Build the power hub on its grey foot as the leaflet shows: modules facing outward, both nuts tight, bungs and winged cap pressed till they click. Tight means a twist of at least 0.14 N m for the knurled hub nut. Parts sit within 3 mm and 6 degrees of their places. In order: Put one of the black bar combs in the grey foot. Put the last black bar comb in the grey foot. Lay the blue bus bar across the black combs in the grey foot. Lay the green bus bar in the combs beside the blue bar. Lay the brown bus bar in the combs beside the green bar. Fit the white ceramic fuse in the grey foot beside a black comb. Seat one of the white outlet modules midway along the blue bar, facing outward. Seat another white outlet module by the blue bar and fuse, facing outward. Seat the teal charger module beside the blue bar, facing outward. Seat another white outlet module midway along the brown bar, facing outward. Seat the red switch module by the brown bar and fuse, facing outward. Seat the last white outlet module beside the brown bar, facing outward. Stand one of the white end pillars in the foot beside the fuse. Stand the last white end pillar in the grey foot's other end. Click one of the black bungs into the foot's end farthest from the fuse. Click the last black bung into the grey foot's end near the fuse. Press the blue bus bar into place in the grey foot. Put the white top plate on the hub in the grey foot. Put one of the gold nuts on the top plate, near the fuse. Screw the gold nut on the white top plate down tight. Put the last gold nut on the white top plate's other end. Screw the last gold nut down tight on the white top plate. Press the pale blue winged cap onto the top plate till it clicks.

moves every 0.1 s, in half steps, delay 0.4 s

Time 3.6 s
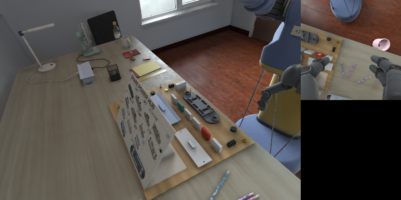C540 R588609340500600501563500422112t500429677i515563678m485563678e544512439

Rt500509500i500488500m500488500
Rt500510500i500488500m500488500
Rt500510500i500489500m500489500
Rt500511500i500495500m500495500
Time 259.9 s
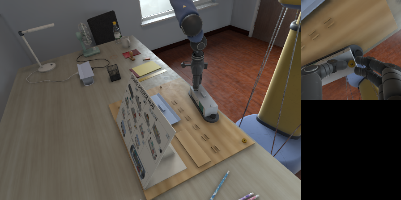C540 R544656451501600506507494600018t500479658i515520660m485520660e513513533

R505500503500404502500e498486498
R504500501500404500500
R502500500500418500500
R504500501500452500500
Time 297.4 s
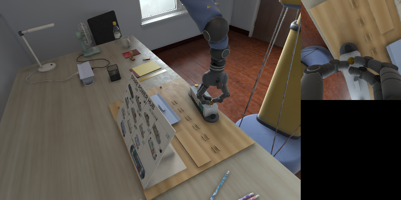C540 R553652411496600491400497509004t500484659i515516661m485505659e510502494

R502508500
R504510499498500498500
hold
R504506501
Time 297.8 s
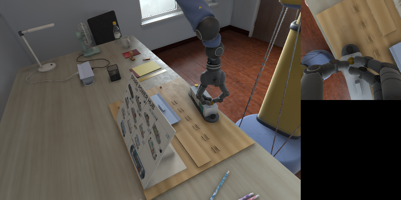C540 R554653411501598482400503509004t500484659i515516661m485505659e509504504

hold
hold
hold
hold
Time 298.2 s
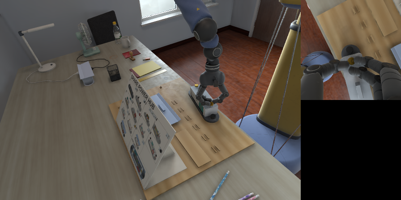C540 R553654411502598480400504509004t500484658i515516660m485505659e509505505

hold
R504498501
R504492501
R504486501
R504482499
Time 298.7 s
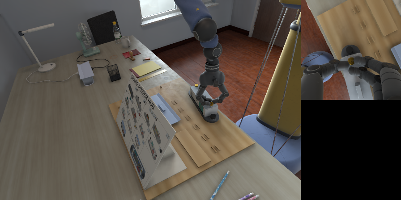C540 R553654411502598480400504509004t500484658i515516660m485505659e509505505

hold
hold
hold
hold
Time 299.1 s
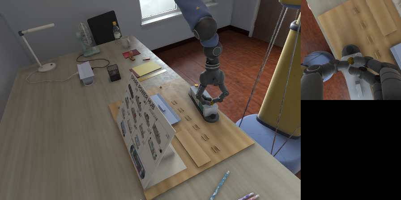C540 R554652411502598481400504509004t500484659i515516661m485505659e509504506

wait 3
R502500502494500499500
R502504502488500500500
R501506504490500500500
R502506502492500499500
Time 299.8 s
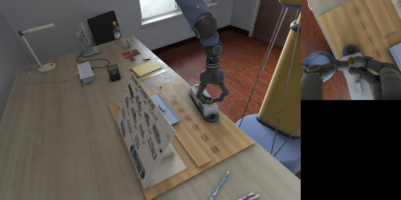C540 R554652411502598481400504509004t500484659i515516661m485505659e509504505

R502508498
R502510500
R504506499
hold
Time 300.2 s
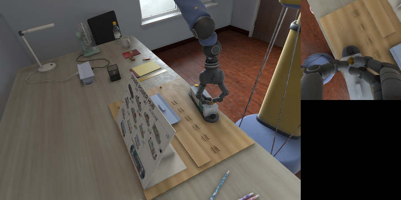C540 R554653411503597475401505509004t500484659i515516661m485505659e510506512

hold
hold
hold
hold
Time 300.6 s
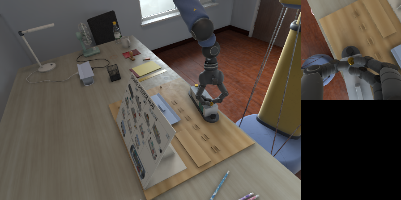C540 R554654411503596473401505509004t500484658i515516661m485505659e510507513

hold
R504496501
R502488502502502502500
R502488510506506509500
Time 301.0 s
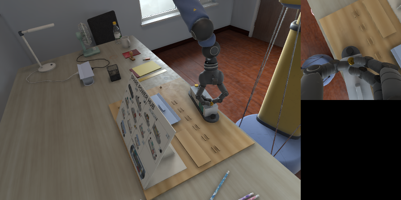C540 R553654411503596473401505509004t500484658i515516660m485505659e510507513

R501492518511510518500
R500500524514514524500
R498502523514514526500e499496431
R497504521514512522500
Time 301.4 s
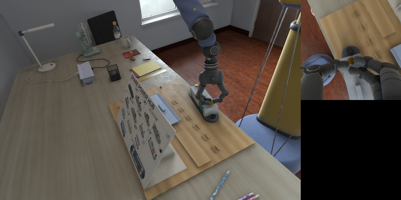C540 R553653411502597474401504510004t500484659i515516661m485505659e510506512

R499506516511510518500
R500510512508506511500
R503512508
R502506502
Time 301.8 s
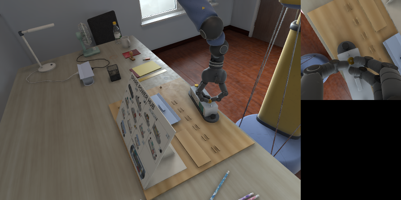C540 R552654416485597483402488518004t500484659i515516661m485505659e510505500

hold
R502498500500500502500
hold
hold
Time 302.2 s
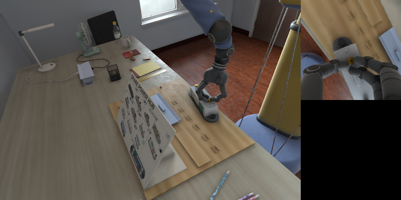C540 R551656418478597487404481521004t500484659i515516661m485505659e510507495

Ri500495497
Rt500501500i500498499
Rt500499500i500501500m500501500
Rt500497500i500502500m500503500
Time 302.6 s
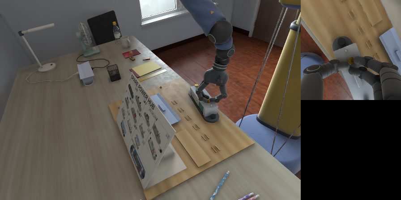C540 R551656418477597488404480521004t500484658i515516661m485505659e510507494

Rt500496500i500504500m500504500
Rt500495500i500505500m500505500
Rt500489501i500508499m500515501
Rt500488501i500504499m500514501
Rt500489501m500511501
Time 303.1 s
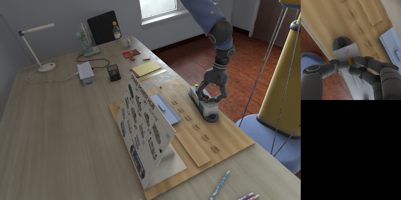C540 R551656418477597488404480521006t500483658i515517661m485506659e510507494

Rt500492502
hold
R502494500502500500500
R502488500503500495500t500498503m500501500
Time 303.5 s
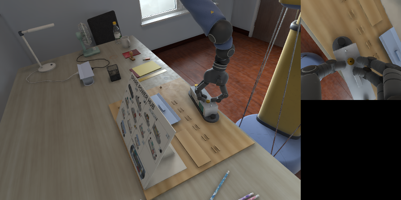C540 R551656418478597488404480521026t500474657i515524660m485520660e510507494

R504484499506500489500t500503502
R504484499511500482500t500506499i500498499m500499500
R504484499513500480500t500506499i500499500m500501500
R502484498513500480500t500504498i500498499m500498499
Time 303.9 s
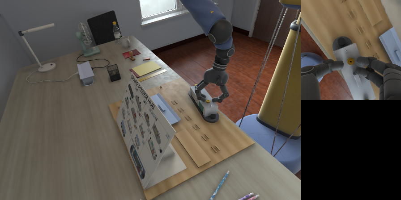C540 R551655418478597488404481521032t500468659i515524660m485523660e510506495

R502488498508500487500t500502500i500501500m500501500
Ri500501500
hold
hold
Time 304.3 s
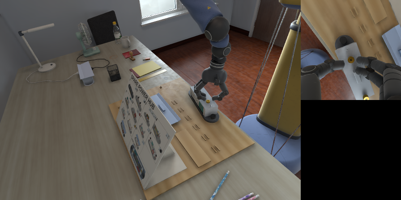C540 R552653418490599495402491520026t500474659i515523660m485523660e510503495

hold
hold
hold
R502508500502484500500
R500516500502470502500
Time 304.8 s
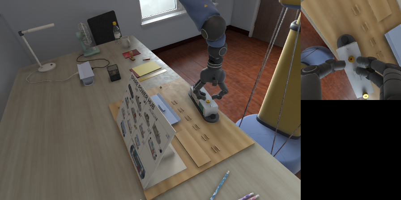C540 R552652418495600498402495520026t500475659i515523660m485524660e510502495

R500522500502474502500
R500522500500488500500
R502514500
hold
hold
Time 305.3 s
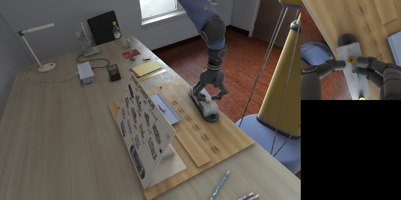C540 R551655418494600498400495505026t500475659i515523660m485524660e510503493

Rt500499501
hold
hold
R502500500500500502500t500504501i500495500m500495500
hold
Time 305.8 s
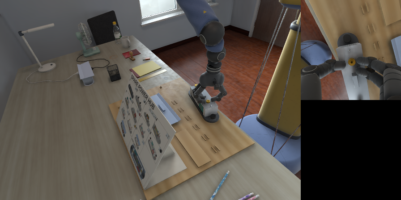C540 R552657418495600498400495504025t500476658i515523660m485524660e510504493

R500502500i500495500m500495500
Rt500503500i500495500m500495500
Rt500502501i500495500m500495500
Rt500497501i500499500m500495500
Ri500501500m500495500
Rm500495500
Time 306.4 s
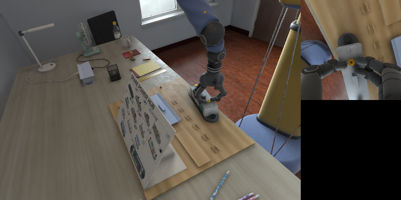C540 R552657418495600498400495504016t500480658i515518660m485519660e510504493

Rm500495500
R504500501m500496501
Rt500501501i500498499m500501500
Rt500503500i500496499m500500499
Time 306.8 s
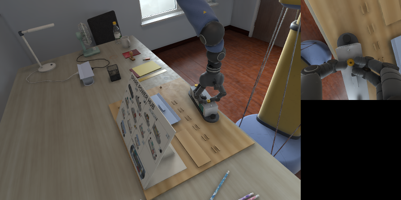C540 R551657418495600498400495504013t500479657i515517660m485512660e510504493

Rt500504500m500499499
R502498502
Rt500503500i500496499
Ri500495498m500498500
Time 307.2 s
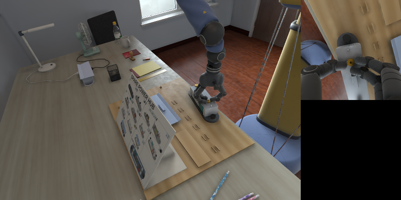C540 R551657418495600498400495504011t500480657i515517660m485509660e510504493

R502498500
Rt500503500
hold
hold
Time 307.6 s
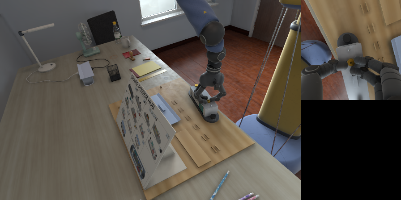C540 R551657418495600498400495504008t500482657i515517661m485508659e510504493

R502492500
R502484500
R503478495
R504478489i500496499
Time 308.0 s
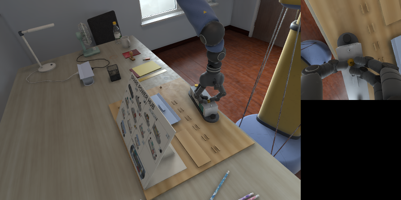C540 R551657418495600498400495504007t500482658i515517661m485506659e510504493

R507484479e501488480
R509492470i500499500
R511496466t500503501i500498501m500500501
R509498470502500500500t500504501i500496501
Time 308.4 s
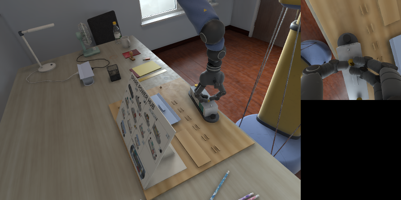C540 R551654418495600498400495504003t500484658i515513659m485506659e510502493

R507498483t500505501i500496501
Rt500505500i500496500
Rt500501499i500499499m500499500
Rt500502498i500498498m500497499
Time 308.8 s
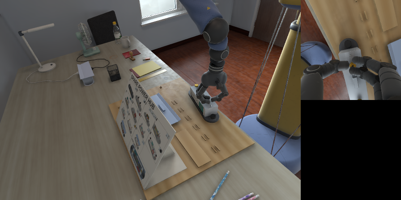C540 R553653412495600498400495504000t500486658i515511660m485507659e511502486

Rt500502498i500498498
R501496506t500499500i500501500m500501500
R500496512t500491501i500509501m500510500
R499496518t500486501i500515501m500514500
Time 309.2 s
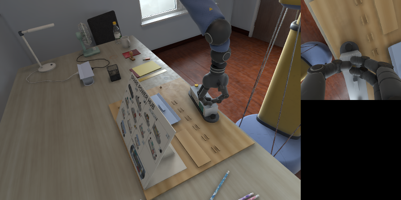C540 R553653411495600499400495504000t500490658i515507660m485506660e511502485

R499496518t500487501i500514501m500516501
R497494519498500500500
R497494519
R497496519
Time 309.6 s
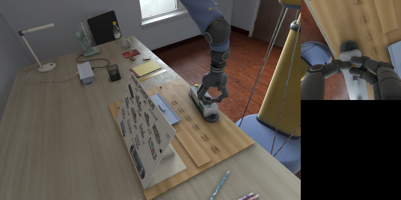C540 R553653412495600499400495504003t500486658i515512659m485510659e510501488

R499496516
R500496512
hold
hold
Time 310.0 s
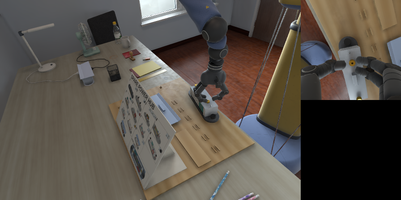C540 R552652417495600498400495504025t500475659i515523660m485523660e510501493

hold
hold
hold
hold
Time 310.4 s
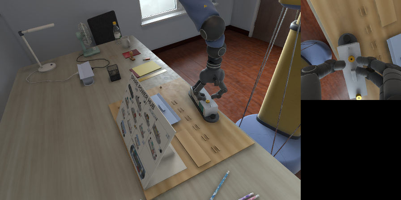C540 R551652419495600498400495504026t500475659i515523660m485524660e509501494

R502506500
R502516498
R502520498
R502518500
R502510502
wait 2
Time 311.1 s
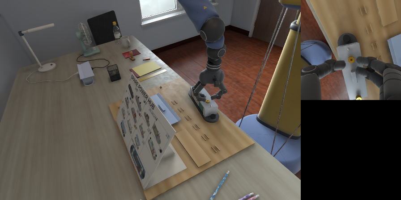C540 R551655418495600498400495504026t500475659i515523660m485524660e510503493

Rt500506500i500496500m500495500
Rt500507500i500495500
Ri500495500m500495500
Rt500503500i500495500m500495500
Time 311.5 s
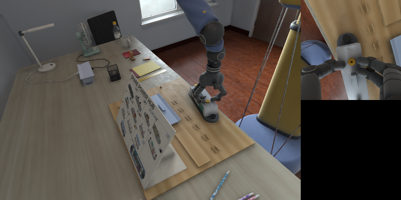C540 R551657418495600498400495504025t500475658i515523660m485524660e510504494

R502498500t500497500i500499500m500495500
Rm500495500
Ri500501499m500495499
Rm500495500
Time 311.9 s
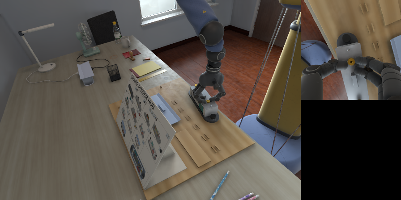C540 R551657418495600498400495504014t500482659i515518661m485518660e510504494

Rm500495500
Rm500495500
Rt500502500i500498500m500500499
Rt500505499i500497499m500499498
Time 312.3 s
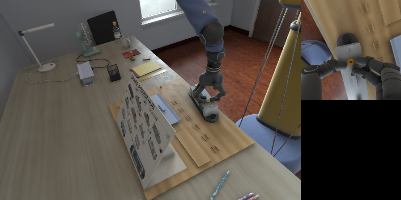C540 R551657419495600498400495504014t500479658i515519660m485512660e510504494

Ri500496499
Rt500504499
Ri500496499m500499500
hold
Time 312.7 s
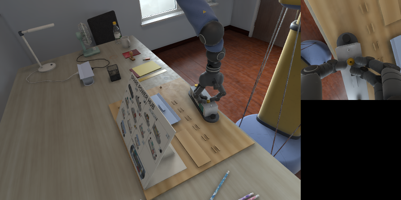C540 R551657419495600498400495504010t500481658i515518660m485509659e510504494

Rm500499500
Rt500503499m500499500
Ri500496499m500499500
Rt500504499m500498500
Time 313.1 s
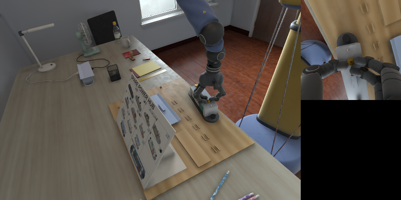C540 R551657419495600498400495504007t500483658i515517660m485507659e510504494

Ri500495498
Ri500494498
Rt500504499m500498500
Ri500493498
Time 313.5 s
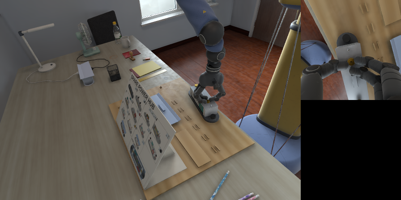C540 R551657418495600498400495504006t500483658i515517660m485506659e510504494

hold
hold
R502498500
R502496500500502500500
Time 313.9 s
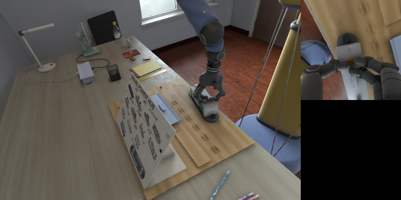C540 R551657419495600498400495504004t500484658i515517660m485504659e510504494

hold
R504494499
R504494499
R502494500t500504498i500492496m500499499
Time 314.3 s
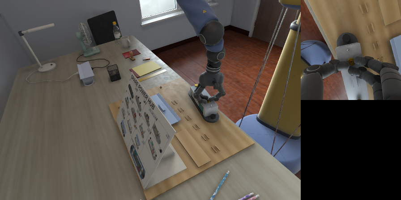C540 R551656419495600498400495504003t500484658i515517661m485504658e510504494

R502496500
hold
hold
hold
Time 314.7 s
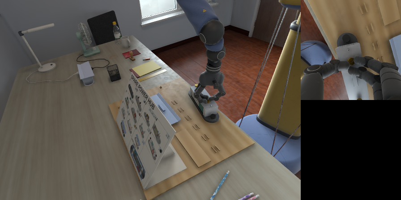C540 R551656418495600498400495505002t500485658i515516661m485504658e510503494

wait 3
R502492500
R504486499500504502500
R505480495499514508500
R507480493500526514500
R510484488501532516500
R510490486503534518500e507504440
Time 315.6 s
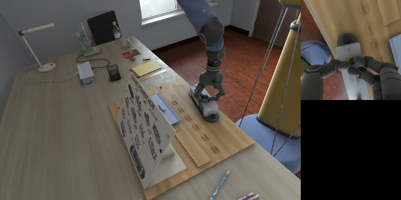C540 R551655418495600498400495505002t500485658i515516661m485503658e510503494

R510496486503534518500e513510429
R510498484501534518500e516512426
R510500486501534518500
R510498486503534518500
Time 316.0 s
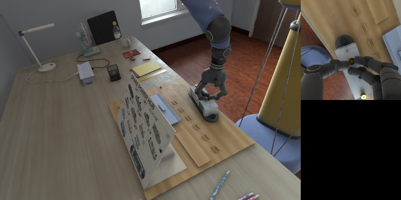C540 R552652417486599499404486523002t500485658i515516661m485503658e511503485

R510500484503532518500
R512500484503532518500
R512502484503532518500t500503499i500491495
R510500486503530516500e530504422
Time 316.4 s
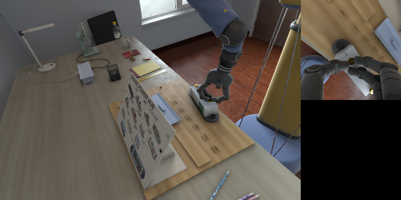C540 R552652414474596505415475546002t500485658i515516661m485503658e514506470

R507498491502520512500e519492444
Re508494476
hold
hold
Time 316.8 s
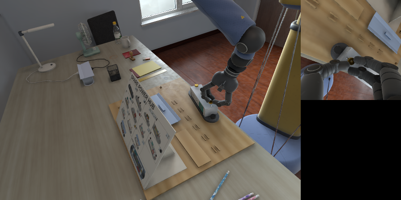C540 R554652411465593514431465563002t500485658i515516661m485503658e520508455

hold
hold
R504498499
hold
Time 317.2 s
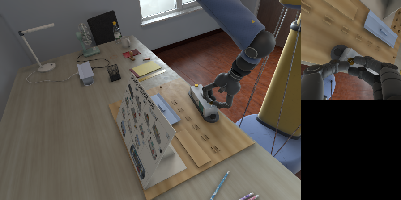C540 R554652411463591516436462567002t500485658i515516661m485503658e521507451

hold
hold
R502502500
R504508497
